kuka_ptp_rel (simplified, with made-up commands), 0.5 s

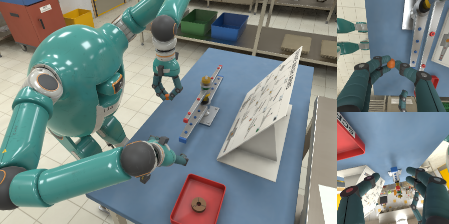R joints 71 75 -31 97 123 -79 -136, 504 -193 112, -5 72 -69, -99 8 15, 58, tips 0 -38 146, 12 37 146, -12 37 147. L joints 149 43 -96 101 -56 78 79, 413 -21 171, 1 0 -100, 100 -3 1, 6, tips 0 11 145, 12 -13 146, -12 -11 146. Torso joints 398. Base. Camera 716 -601 663, -35 67 -66, 90 44 -4

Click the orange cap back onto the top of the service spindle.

L: PTP_REL {A1 0.03, A2 10.08, A3 0.92, A4 -4.85, A5 0.52, A6 9.49, A7 -11.62}
L: GRIP(0.0)
